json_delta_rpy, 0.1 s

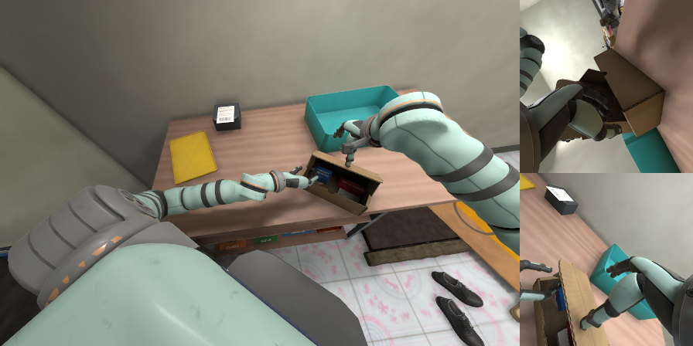R 497 49 1000, 4 4 -100, 82 57 6, 81, tips 13 -11 103, 18 89 104, 3 90 105. L 459 119 891, 94 4 -34, -7 99 -8, 29, tips 13 -18 104, 18 -61 105, 3 -58 105. Base. Head 33 50. Camera 118 43 1364, 45 35 -82, 54 -84 -7

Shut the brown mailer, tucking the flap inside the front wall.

{"left": {"position": {"x": -7.0, "y": 8.2, "z": 2.8}, "rotation": {"roll": 0.0, "pitch": 2.1, "yaw": 0.0}, "grip": 0.31}}
